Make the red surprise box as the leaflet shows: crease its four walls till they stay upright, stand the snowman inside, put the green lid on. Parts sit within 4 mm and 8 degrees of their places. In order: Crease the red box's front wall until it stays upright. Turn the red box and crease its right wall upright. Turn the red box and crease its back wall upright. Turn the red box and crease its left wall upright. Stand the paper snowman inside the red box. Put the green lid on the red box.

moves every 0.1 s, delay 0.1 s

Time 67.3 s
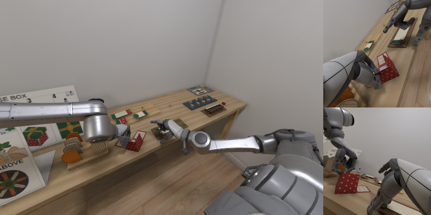C534 R493610354428565526460431560074t509490633i516612634m507547580r489544571e624585314 L455614339499600499490499400000t519455622i520443623m507452568r489453560e380531277

L499499499
hold
hold
hold
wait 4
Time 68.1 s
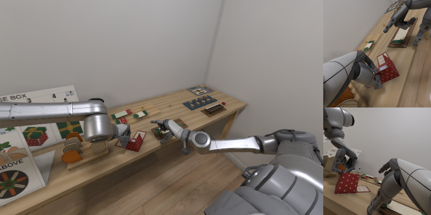C534 R493610354428564526460431560074t509490633i516612634m507547580r489544571e625585313 L455614339500600499490499400000t519455622i520443623m507452568r489453560e380531277

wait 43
Lt502491497i501509495
L501499498t501496499i500504498
Lt500501500i501500500
Li500499500
hold
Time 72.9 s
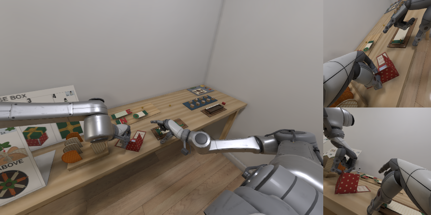C534 R493610354428564526460431560074t509490633i516612634m507547580r489544571e625585313 L455614339500600499490499400000t519456622i520442624m507452568r489453560e380531277

L500499499t500501500i500499500
L501499499t500502500i500498500
L501497499t499506500i500494500m500501502r500501502
L500488499t498510500i498491500m500501506r500503506
L500480498500499500500i498492500m500500506r500503507
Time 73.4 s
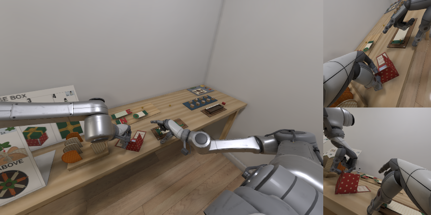C534 R493610354428564526460431560074t509490633i516612634m507547580r489544571e625585313 L456614339500600499490499400000t518459622i520439624m507452568r489453560e381530277

L501481498501494501500m500500507r500502507
L503489499501488501500m500500506r500501505
L505495500501479501500m500500505r500500504
L507498500501471501500
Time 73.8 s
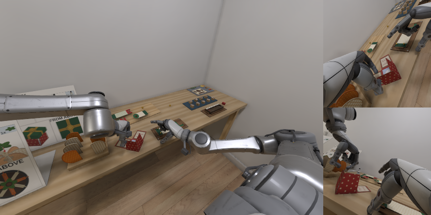C534 R493610354428564526460431560074t509490633i516612634m507547580r489544571e625585313 L456607339499600500499500400009t517467622i518431624m507453577r489456569e383526278

L509499500501466501500m500500502
L510499500501464501500
L510499499502463501500
L509500500502462502500
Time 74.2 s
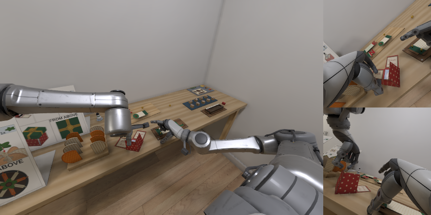C534 R493610354428564526460431560074t509490633i516612634m507547580r489544571e624585313 L460607339499600500545501410010t517468622i518431624m507453580r489456571e396525287

L509500500501463502500
L509500500501463502500e540506518
L509500499501464501500e543496514
L509500499501466501500e544488510
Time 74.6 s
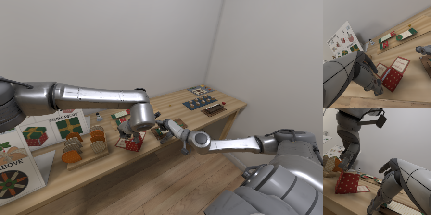C534 R493610354428564526460431560074t509490633i516612634m507547580r489544571e624585313 L463607340497600501585503447010t517468622i518431624m507453580r489456571e412527295

L507499500501473501500e534493507
L505498500501481501500e523498505
L501499499501490500500e512500503
L499499499500497500500
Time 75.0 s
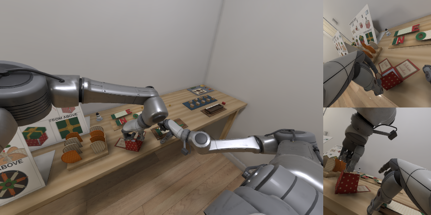C534 R493610354428564526460431560074t509490633i516612634m507547580r489544571e624585313 L466607340495600501599505485010t517468622i518431624m507453580r489456571e426524298

R500499498
hold
hold
hold
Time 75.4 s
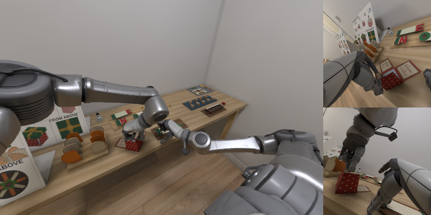C534 R493610353428564526460431560074t509490633i516612634m507547580r489544571e624585313 L466607340495600501599505488010t517468622i518431624m507453580r489456571e427524299

hold
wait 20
L501506498500498500500t500496500i500504500
L502511498500497500500t501495500i501505500
L501512498t501495500i501505500
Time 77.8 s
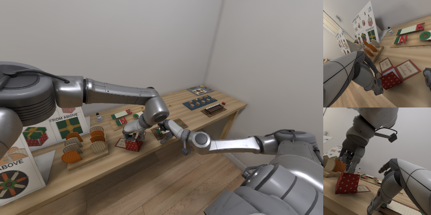C534 R493610354428564526460431560074t509490633i516612634m507547580r489544571e624585313 L467609340495600500599505490007t517466622i518432624m507453580r489456571e427525299

L500510498t501495500i501506500
L502506497t501495500i500505500
L504502497t501495500i500505500
L505500498t501495500i500506500
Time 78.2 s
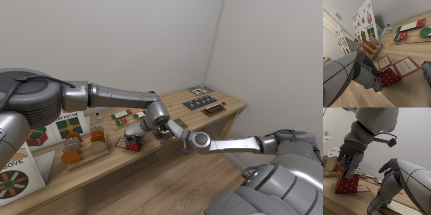C534 R493610353428564526460431560074t509490633i516612634m507547580r489544571e624585313 L468613339495600500599505491000t518460622i519439624m507453580r489456571e428528300

L505500498t501495500i501506499
L503500498t500498499i500503498
Lt500494497i501506496m500500498r500500498
Lt501490495i502510494m500500496r500500497
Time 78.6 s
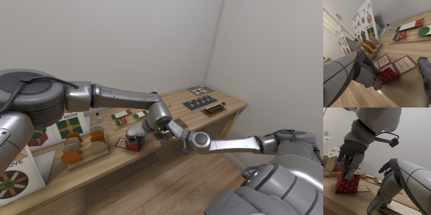C534 R493610353428564526460431560074t509490633i516612634m507547580r489544571e624585313 L469613339495600500599505491000t518457622i519442624m507453580r489456571e430528300

Lt501489495i502511494r500500497
Lt501489496i502510495m500500497r500500497
Lt501489496m500500497r500500497
Lt501489496m500500497r500500497
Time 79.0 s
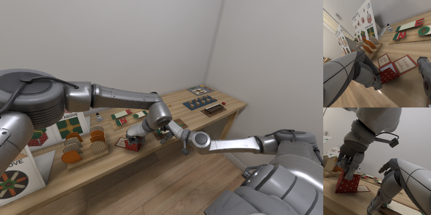C534 R493610353428564526460431560074t509490633i516612634m507547580r489544571e624585313 L469613339495600500599505491000t519456622i520443623m507453576r489456567e430528300

Lt501490496m500500497r500500497
Lt501490496m500500497r500499497
hold
Lt501490496m500500497r500499497
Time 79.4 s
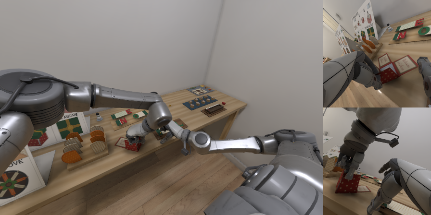C534 R493610353428564526460431560074t509490633i516612634m507547580r489544571e624585313 L469613339495600500599505491000t519455622i520443623m507453572r489456563e430528300

hold
Lt501490496m500499497r500499498
hold
hold
hold
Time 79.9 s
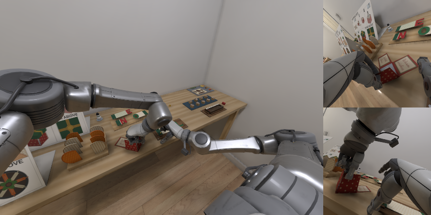C534 R493610353428564526460431560074t509490633i516612634m507547580r489544571e624585313 L469613339495600500599505491000t519455622i520443623m507452568r489454561e430528300

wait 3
L499491499501502500500
L498482498501505500500
L496481496500514500500
L493485494500525501500
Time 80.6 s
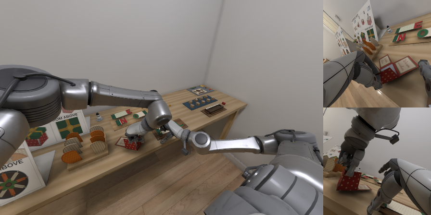C534 R493610353428564526460431560074t509490633i516612634m507547580r489544571e624585313 L469610339495600501599505487000t519455622i520443623m507452568r489454561e429525299

L490489493501534501500
L488493493501538501500
L487496495501540501500
R499499499 L486498497501541501500
